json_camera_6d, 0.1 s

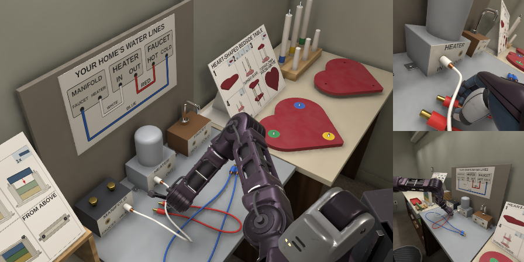R -88 238 1324, -33 65 69, 29 -62 73, 11, tips 12 28 104, 19 51 105, 5 50 104, -8 34 53, -18 33 48. Base. Camera 1056, 0 -76 -65
{"arm": {"position": [-0.088, 0.238, 1.324], "rotation": [-0.899, -0.438, -0.018, 0.288, -0.622, 0.728], "gripper": 0.011, "thumb": [0.012, 0.028, 0.104], "index": [0.019, 0.051, 0.105], "middle": [0.005, 0.050, 0.104], "ring": [-0.008, 0.034, 0.053], "little": [-0.018, 0.033, 0.048]}, "base": [0.000, 0.000, 0.000]}

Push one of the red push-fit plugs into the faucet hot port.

{"arm": {"position": [-0.088, 0.239, 1.325], "rotation": [-0.899, -0.437, -0.017, 0.288, -0.621, 0.729], "gripper": 0.000, "thumb": [0.015, 0.050, 0.095], "index": [0.018, 0.040, 0.101], "middle": [0.004, 0.041, 0.100], "ring": [-0.008, 0.034, 0.051], "little": [-0.017, 0.033, 0.046]}, "base": [0.000, 0.000, 0.000]}
